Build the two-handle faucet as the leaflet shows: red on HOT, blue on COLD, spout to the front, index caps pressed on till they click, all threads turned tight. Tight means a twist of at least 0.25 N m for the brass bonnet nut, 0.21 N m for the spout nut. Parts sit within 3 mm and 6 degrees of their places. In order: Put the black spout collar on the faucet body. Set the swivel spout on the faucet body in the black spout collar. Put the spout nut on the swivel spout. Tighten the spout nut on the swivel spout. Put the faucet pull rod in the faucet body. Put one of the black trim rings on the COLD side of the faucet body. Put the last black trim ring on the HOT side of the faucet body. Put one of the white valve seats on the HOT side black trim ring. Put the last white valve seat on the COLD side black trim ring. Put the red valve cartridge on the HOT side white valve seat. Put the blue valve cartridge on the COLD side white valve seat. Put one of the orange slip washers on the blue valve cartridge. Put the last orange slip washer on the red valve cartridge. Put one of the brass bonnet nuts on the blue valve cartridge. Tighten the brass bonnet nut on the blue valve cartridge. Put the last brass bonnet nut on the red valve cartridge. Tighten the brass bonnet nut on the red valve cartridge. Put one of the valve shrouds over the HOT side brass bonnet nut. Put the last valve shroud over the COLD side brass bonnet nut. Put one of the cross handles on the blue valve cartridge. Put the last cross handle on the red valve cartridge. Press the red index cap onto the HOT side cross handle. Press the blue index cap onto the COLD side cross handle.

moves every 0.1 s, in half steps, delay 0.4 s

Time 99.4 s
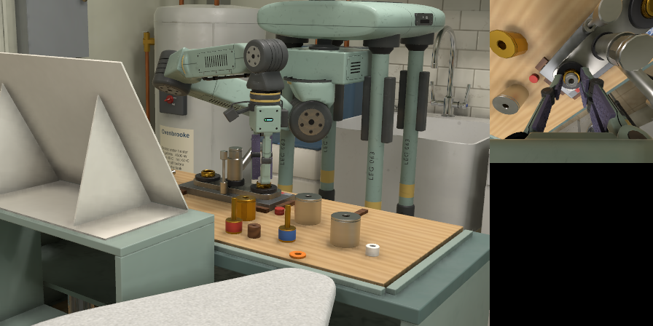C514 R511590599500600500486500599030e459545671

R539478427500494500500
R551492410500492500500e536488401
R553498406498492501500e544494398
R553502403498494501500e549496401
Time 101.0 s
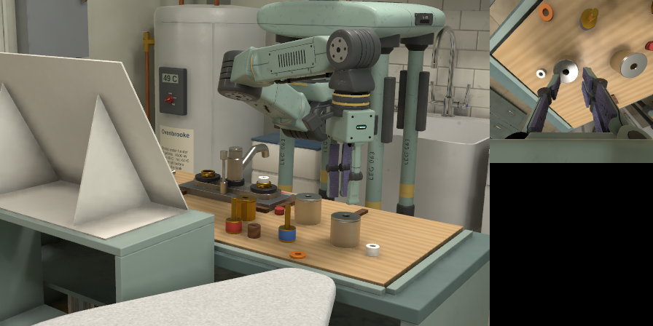C514 R546583535500600501469499595038e499541613

hold
hold
hold
hold
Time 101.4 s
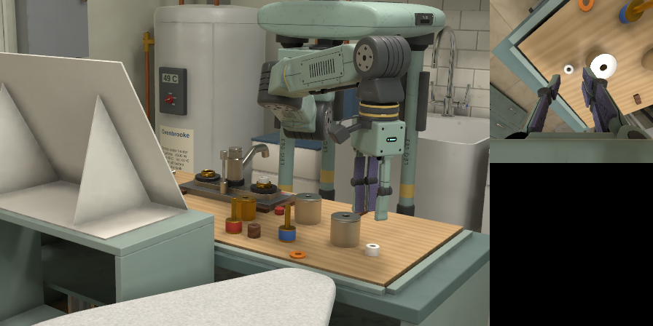C514 R554586521500600501466499594038e521545602

hold
hold
R500518500
R502538499
R500550500
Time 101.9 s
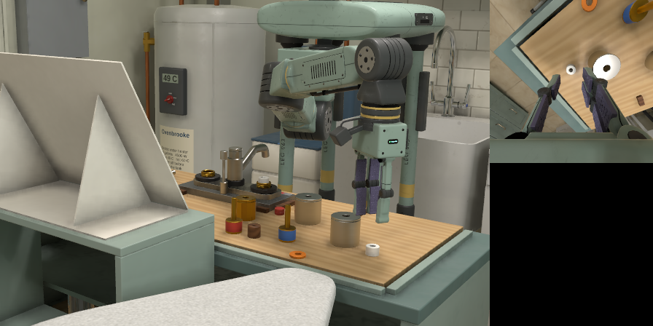C514 R554586521500600500466500594038e521545602

R500548500
R500542500
R500536500
R500522500
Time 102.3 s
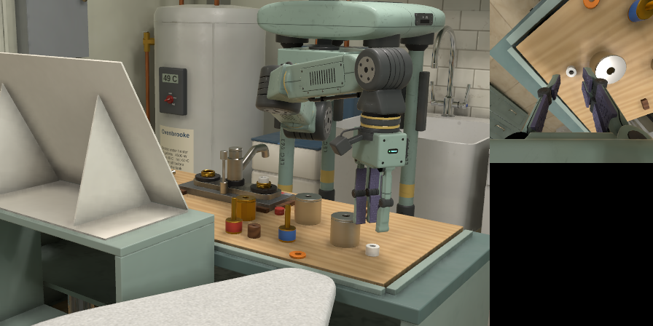C514 R554591521500600500466500594038e519547602

hold
hold
R500498500500500500473
hold
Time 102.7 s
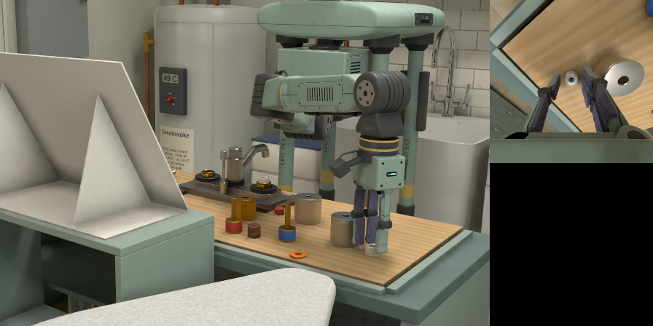C514 R554600521500600500466500594038e516551601

hold
hold
hold
hold
hold
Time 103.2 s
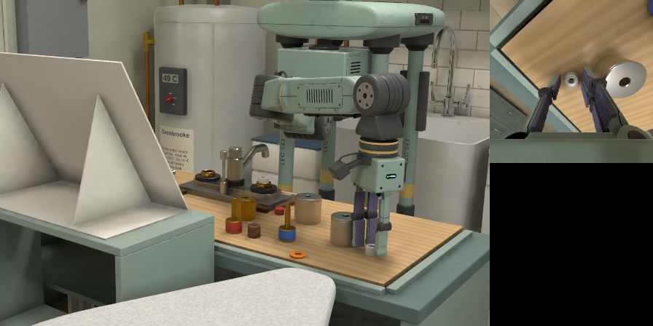C514 R554600521500600500466500594035e516551601

hold
hold
hold
R500474500
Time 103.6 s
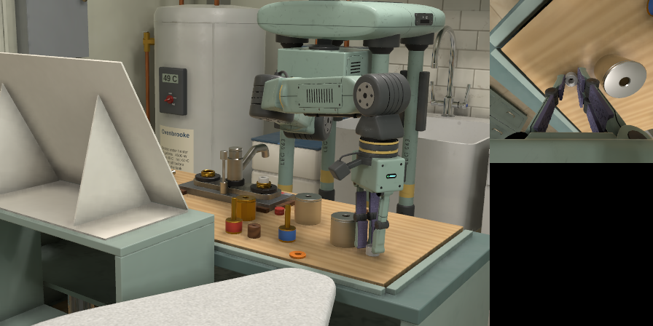C514 R554600521500600500466500594021e516551601

R497446503
R493424511
R485418523500502500500
R465430546
R448456570500504500500
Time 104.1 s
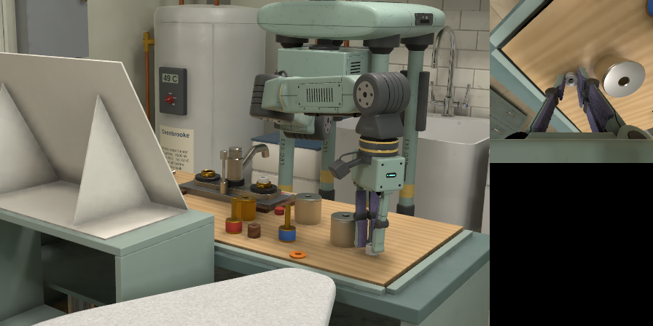C514 R554596521500600500466500594020e517549602

R439474583e397482560
R438482586
R437484587503502500500
R438484589503504500500
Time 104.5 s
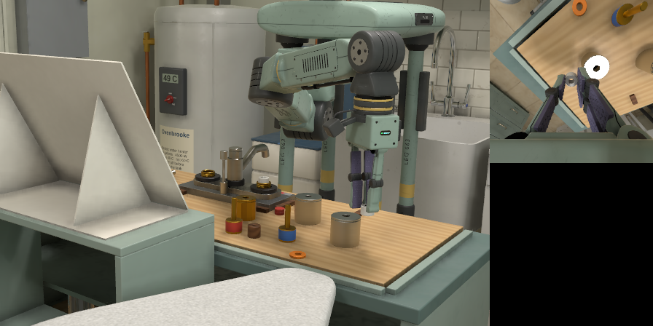C514 R550582526500600500467500594020e513542606

R439484587
R438484586503502497500
R437484587
R435484588503504500500e441500583
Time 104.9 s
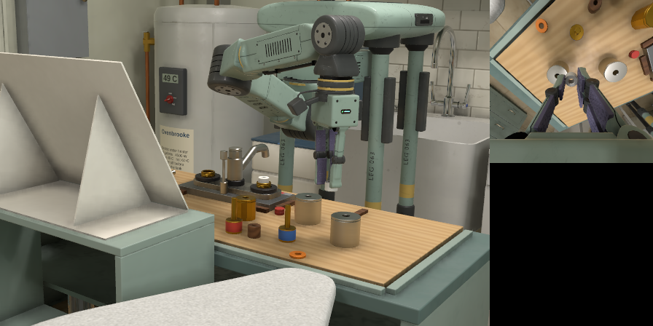C514 R535577547499600499469501595020e487537624

R435484588503504500500
R437484587
R435484588503502500500
R437484587503504500500
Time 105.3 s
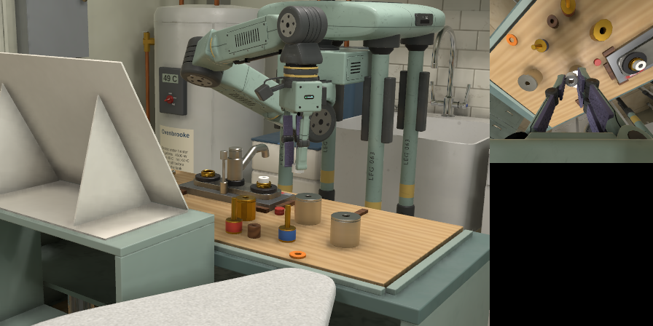C514 R524574563500600499471501596020e477535637

R437484587
R436486590502502499500e472520592
R437492587502502499500e475528590
R437498587e488510603
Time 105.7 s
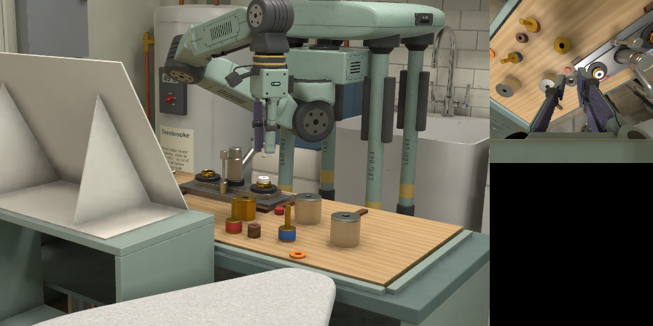C514 R508569584499600499473501596020e465536662

R438512586503502500500e498502612
R443528579500504500500e507502610
R452556565502504499500e508512596
R465576549e502528573
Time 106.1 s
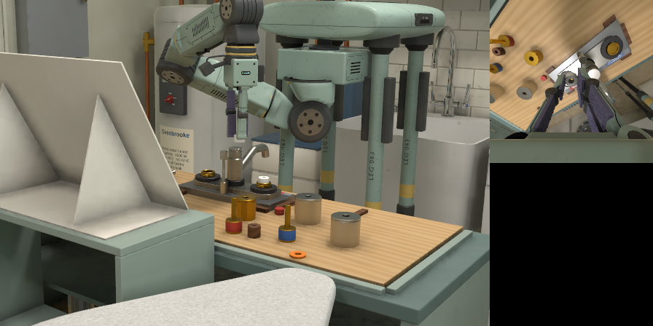C514 R495567603500600499475501597020e460539683

R478574530e495538545
R487556516
R495532507
hold
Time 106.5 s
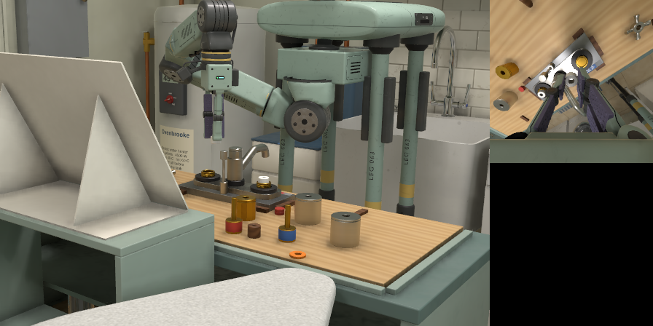C514 R484573617500600500477501597020e461540700

R500500500
hold
hold
hold
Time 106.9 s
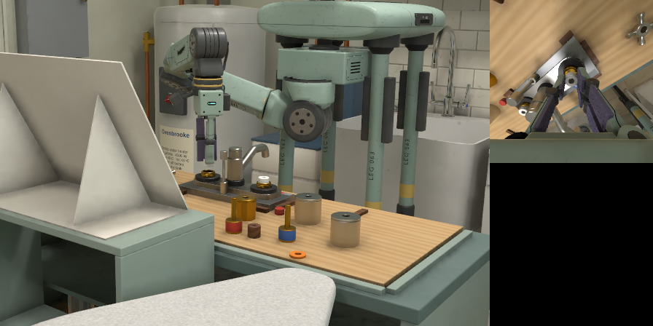C514 R481586622501600500477500597020e460547707

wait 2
R499504498
R499508498
R499510498
R500510500
R500512500
R500512500
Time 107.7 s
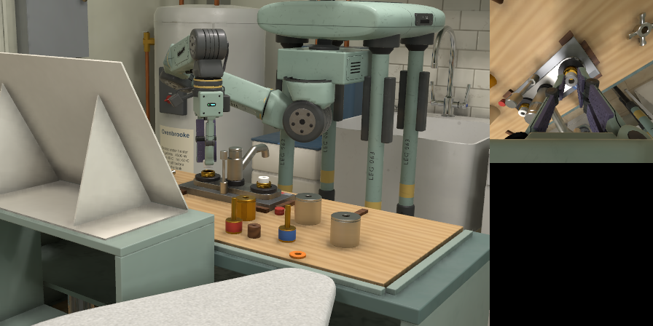C514 R481587622500600500478500597020e460547707

R500510500
R500506500
hold
hold
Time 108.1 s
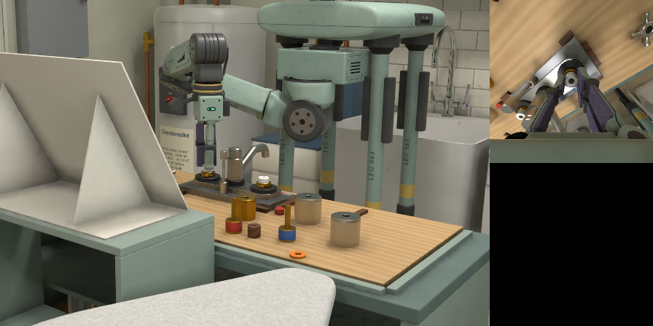C514 R481589622500600500477500597020e460548707

R500502500500502500510
hold
hold
hold
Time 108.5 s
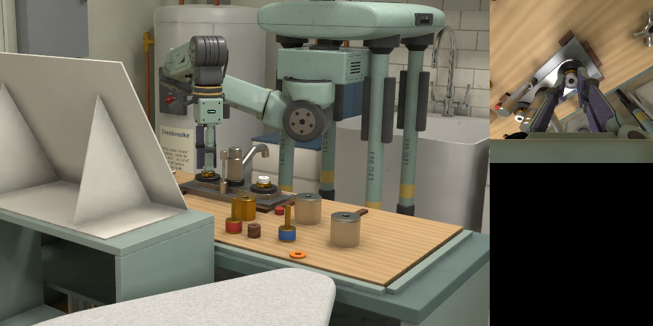C514 R481590622500600500478500597020e460549707

hold
hold
R500474500500500500516
R501448494
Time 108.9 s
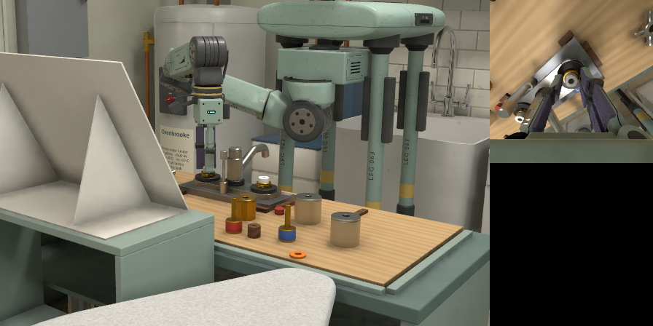C514 R481590622500600500478500598031e460549707

R503428485
R506422472
R511430447
R515448423
R518474408e503472405
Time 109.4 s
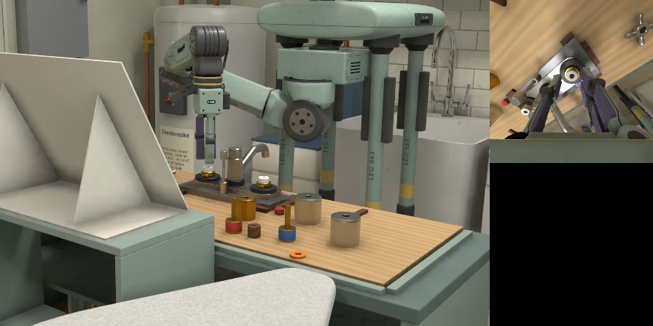C514 R481583621500600500478500598038e460546706

R520492401498500501500e504484399
R521506396
R521512396
R521518396
